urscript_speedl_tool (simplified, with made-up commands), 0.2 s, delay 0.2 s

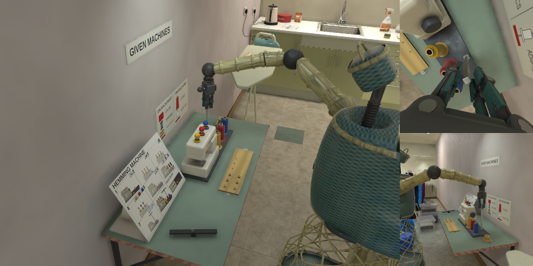R 64 933 1809, -1 100 0, -44 -1 90, 26. Base. Camera 1933, 1 54 84, 100 -2 0

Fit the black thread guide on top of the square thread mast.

speedl(in_tool([-0.014, -0.079, -0.053, 0.00, 0.00, 0.00]), a=5)
rq_move(195)
set_base([0.000, 0.000, 0.00])
